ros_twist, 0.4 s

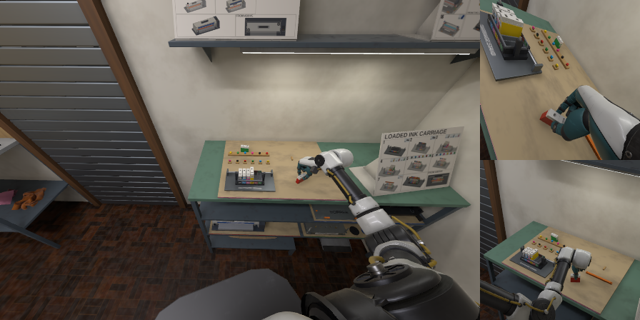R 481 -491 53, 0 0 -100, 98 21 0, 6, tips 15 31 125, 16 59 126, 7 43 75, -10 40 66, -21 39 60. Base. Camera 75 -31 665, 69 -22 -69, -31 -95 0

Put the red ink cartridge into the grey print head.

twist: {linear: {x: -0.001, y: -0.002, z: 0.008}, angular: {x: 0.00, y: 0.00, z: -0.04}}
gripper: {position: 0.000}
thumb: {thumb_x: 0.005, thumb_y: 0.034, thumb_z: -0.013}
index: {index_x: 0.006, index_y: -0.031, index_z: -0.015}
middle: {middle_x: 0.000, middle_y: -0.002, middle_z: -0.007}
ring: {ring_x: 0.000, ring_y: 0.000, ring_z: -0.007}
little: {little_x: 0.001, little_y: 0.002, little_z: -0.006}
cmd_vel: {linear: {x: 0.000, y: 0.000}, angular: {z: 0.000}}
